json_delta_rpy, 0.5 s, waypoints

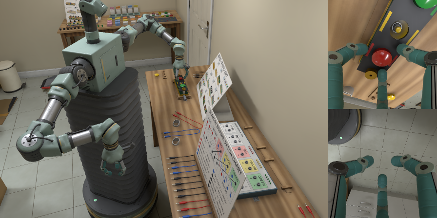R 302 -384 107, -2 -2 -100, 29 -96 1, 35, tips 0 -25 147, 22 13 147, -22 13 147. L 270 579 70, 0 0 -100, 0 -100 0, 56, tips 0 36 146, 32 -18 147, -31 -18 146. Base. Camera 838 -1031 1016, -33 74 -58, 93 37 -4

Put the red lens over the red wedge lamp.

{"right": {"position": {"x": 0.1, "y": 0.4, "z": 0.2}, "index": {"index_x": 0.2, "index_y": 0.0, "index_z": 0.2}, "middle": {"middle_x": 0.0, "middle_y": 0.1, "middle_z": 0.2}}, "left": {"position": {"x": -20.5, "y": 8.2, "z": 22.1}, "rotation": {"roll": -0.3, "pitch": -0.3, "yaw": 3.0}, "grip": 0.32, "thumb": {"thumb_x": 0.0, "thumb_y": -2.4, "thumb_z": 0.5}, "index": {"index_x": -2.1, "index_y": 1.2, "index_z": -0.1}, "middle": {"middle_x": 1.7, "middle_y": 0.7, "middle_z": 0.7}}}
